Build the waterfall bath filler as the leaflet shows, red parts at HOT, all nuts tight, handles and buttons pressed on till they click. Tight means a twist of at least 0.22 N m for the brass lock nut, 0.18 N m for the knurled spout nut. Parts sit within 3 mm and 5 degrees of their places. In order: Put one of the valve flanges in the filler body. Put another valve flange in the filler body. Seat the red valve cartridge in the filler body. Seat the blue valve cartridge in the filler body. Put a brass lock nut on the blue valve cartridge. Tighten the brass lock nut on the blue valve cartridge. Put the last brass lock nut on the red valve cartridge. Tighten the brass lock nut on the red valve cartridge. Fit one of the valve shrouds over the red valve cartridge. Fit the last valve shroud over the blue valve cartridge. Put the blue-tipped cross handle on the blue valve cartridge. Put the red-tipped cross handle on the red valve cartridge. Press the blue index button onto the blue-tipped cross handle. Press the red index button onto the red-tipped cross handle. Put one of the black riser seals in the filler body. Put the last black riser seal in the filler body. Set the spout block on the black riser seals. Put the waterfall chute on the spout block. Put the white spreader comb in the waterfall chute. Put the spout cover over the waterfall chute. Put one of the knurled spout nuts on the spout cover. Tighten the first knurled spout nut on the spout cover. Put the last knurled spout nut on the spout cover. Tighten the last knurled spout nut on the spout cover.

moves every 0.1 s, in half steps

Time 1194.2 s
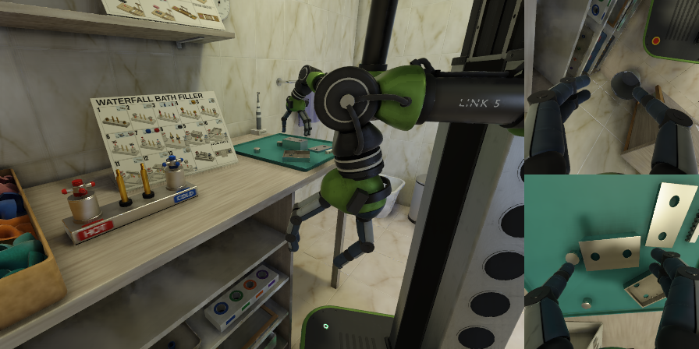C521 R536559528501600498574498433108t500437645i512562647m488562647e575521437 L522567332463593508590538480060t500539645i512462646m488462646e610501313

hold
hold
hold
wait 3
R498498496
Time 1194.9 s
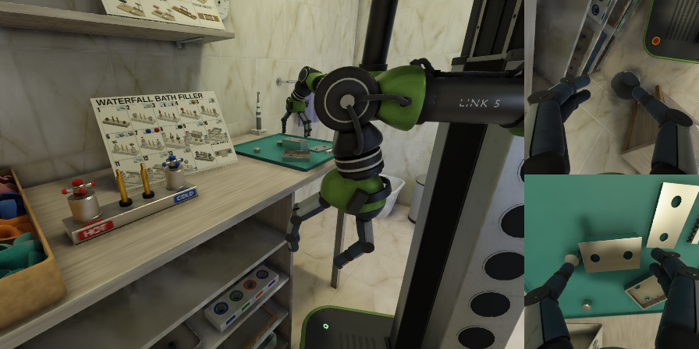C521 R536560528501600499574498433108t500437645i512562647m488562647e575521437 L522567332463593508590538480060t500539645i512462646m488462646e610501313

hold
hold
hold
hold
R500508498
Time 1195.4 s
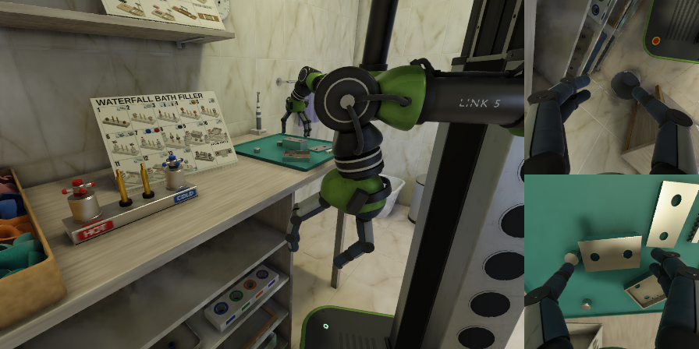C521 R536560528501600499574498433108t500437645i512562647m488562647e576521437 L522567332463593508590538480060t500539645i512462646m488462646e610501313

R500518498
R500532498
R500542498
R500544498
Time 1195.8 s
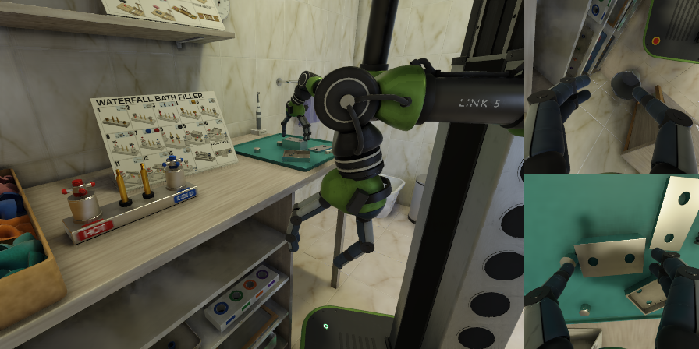C521 R536565527501600499574498433108t500437645i512562647m488562647e576521436 L522567332463593508590538480060t500539645i512462646m488462646e610501313

R500538498
R500526500
R500516500
hold
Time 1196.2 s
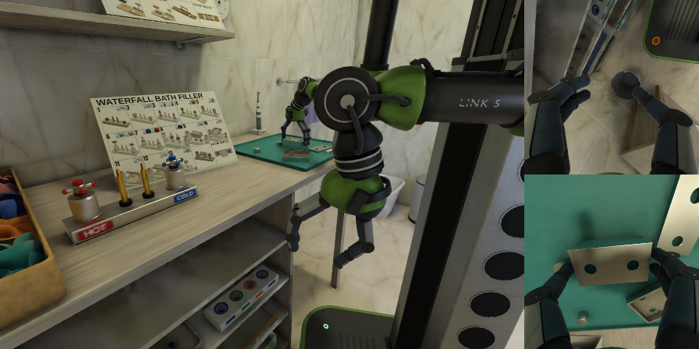C521 R535569527501600499574498433108t500437645i512562647m488562647e576521435 L522567332463593508590538480060t500539645i512462646m488462646e610501313

hold
hold
Rt500506500i500495500m500495500
hold
Rt500506500i500495500
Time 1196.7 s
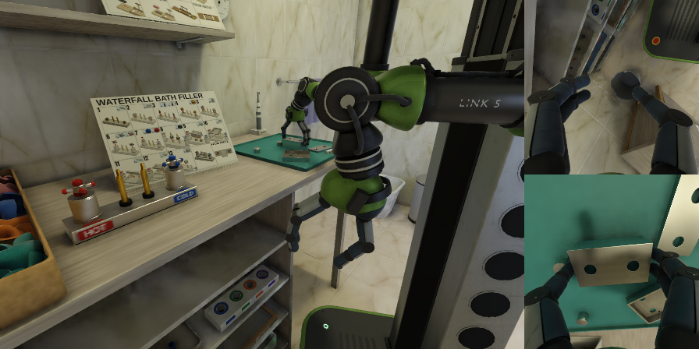C521 R536570527501600499574498433101t500441645i512559647m488559647e576521435 L522567332463593508590538480060t500539645i512462646m488462646e610501313

Rt500506500i500495500m500495500
Rt500501500i500495500m500495500
Rt500502500i500499500m500499500
Rt500513501i500491501m500492501
Rt500525500i500483501m500484501
Rt500533498i500476500m500477500
Rm500477500
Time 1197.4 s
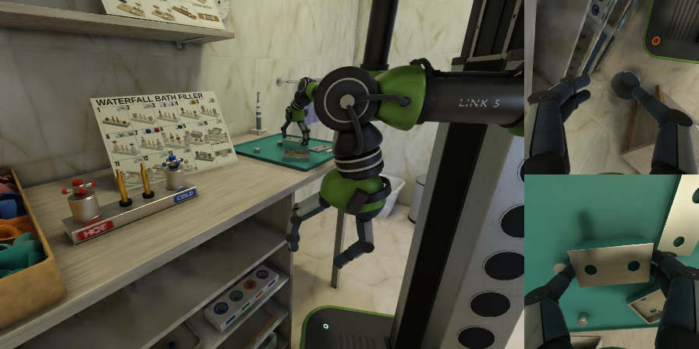C521 R535570528501600499574498433094t500445645i512556646m488556647e576521435 L522567332463593508591538480060t500539645i512462646m488462646e610501313

Rt500532498i500474500m500475500
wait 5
R502496498
R502494498
R502488498
R500482498
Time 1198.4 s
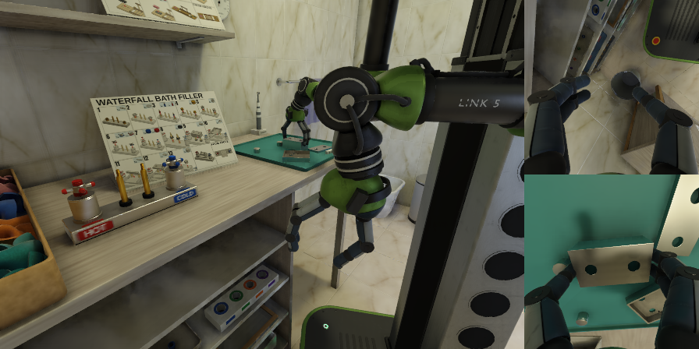C521 R536569527501600499574498433094t500445645i512556646m488556647e576521435 L522567332463593508591538480060t500539645i512462646m488462646e610501313

R494472494
R487462485500496500500
R471452464500488500500
R448448438500480500500
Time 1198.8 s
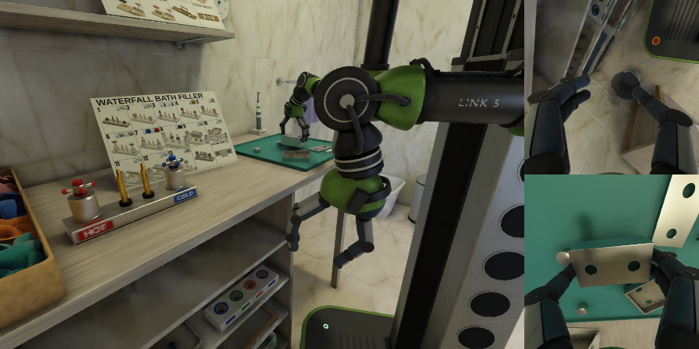C521 R533564524501600499577498436094t500445645i512556646m488556647e576521435 L522567332463593508590538480060t500539645i512462646m488462646e610501313

R426450412500472500500
R408456391500466500500
R399458380500460500500
R393460374500458500500
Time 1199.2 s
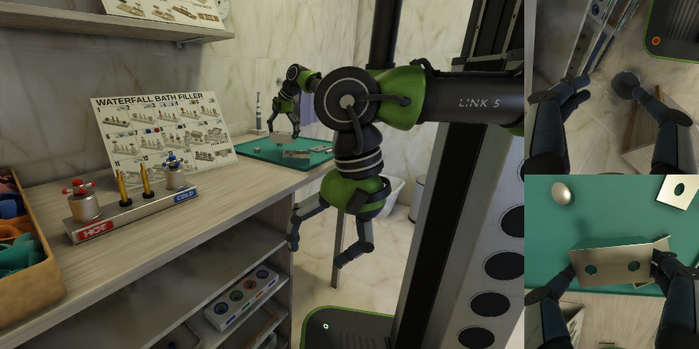C521 R519557507502600500587498451094t500445645i512556646m488556647e579521430 L522567332463593508591538480060t500539645i512462646m488462646e610501313

R393462372500458502500
R391464372498458502500
R391464370498458502500
R391464372498458502500
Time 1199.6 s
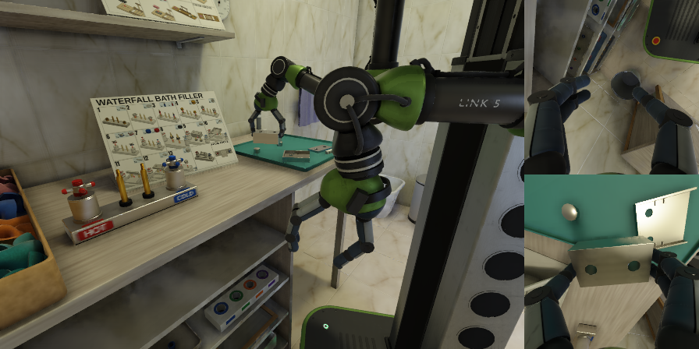C521 R502552487502600500596498473094t500445645i512556646m488556647e581521429 L522567332463593508591538480060t500539645i512462646m488462646e610501313

R391464372498458502500
R389464369498456502500
R389464369498456500500
R389464369498458500500
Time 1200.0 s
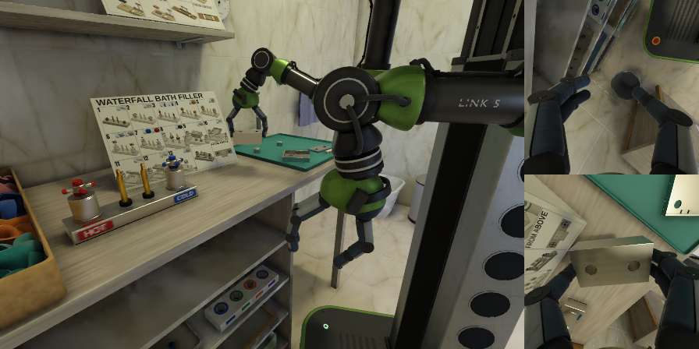C521 R485547466502600500600498496094t500445645i512556646m488556647e576521433 L522567332463593508591538480060t500539645i512462646m488462646e610501313

R391462372498458502500
R391462372498458502500
R391462370500456502500
R389464369500456502500
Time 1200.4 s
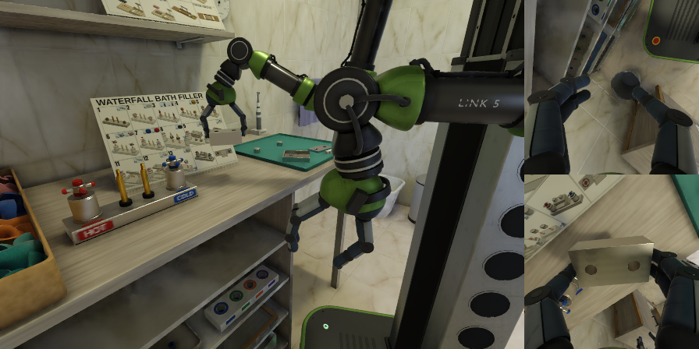C521 R468542446502600501598498520094t500445645i512556646m488556647e563520436 L522567332463593508591538480060t500539645i512462646m488462646e610501313

R389462369498458502500
R389462369498458502500
R391462372498458500500
R391462372498458500500
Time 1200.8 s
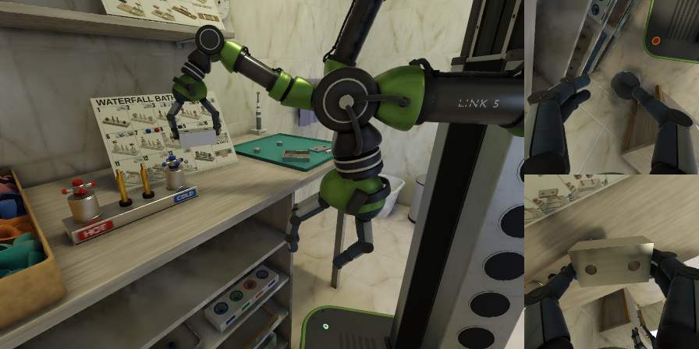C521 R450537425502600501591497542094t500445645i512556646m488556647e546516433 L522567332463593508591538480060t500539645i512462646m488462646e610501313

R391462372498458502500
R391462370498458502500
R393466372500458502500
R395474376500458502500
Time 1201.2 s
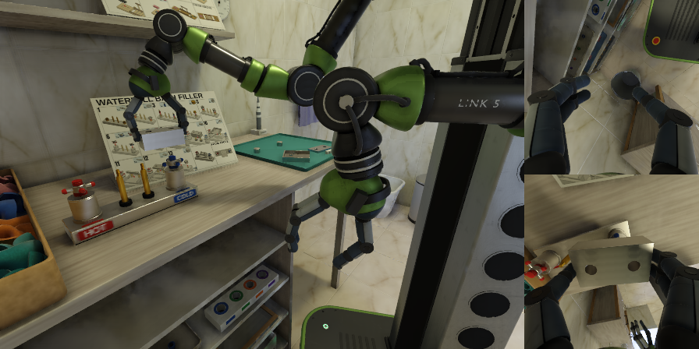C521 R433532404502600502579497562094t500445645i512556646m488556647e528508427 L522567332463593508591538480060t500539645i512462646m488462646e610501313

R408492391498464502500
R426514414498470502500
R452530442498480502500
R474534470
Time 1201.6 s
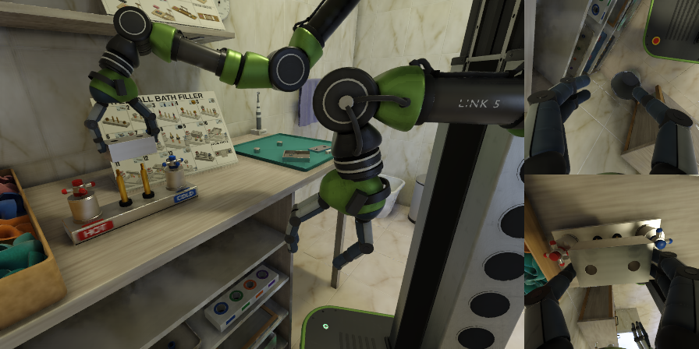C521 R422535390502600502568497573094t500445645i512556646m488556647e516498420 L521567332463593508591537480060t500539645i512462646m488462646e610501313

R489528489
R498518498
hold
hold
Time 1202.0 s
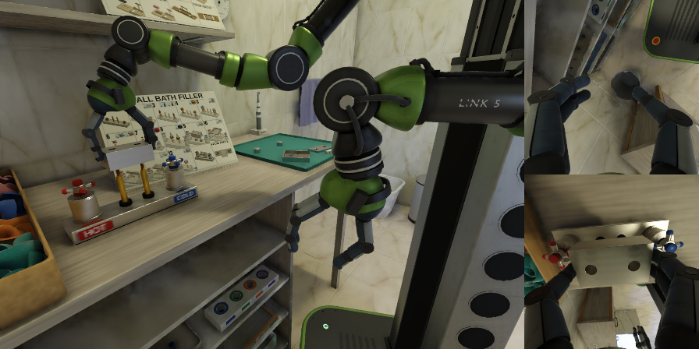C521 R421538389502600501567498574094t500445645i512556646m488556647e515497420 L522567332463593508591538480060t500539645i512462646m488462646e610501313

hold
R502496502
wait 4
R504494502
hold
hold
R504494502
hold
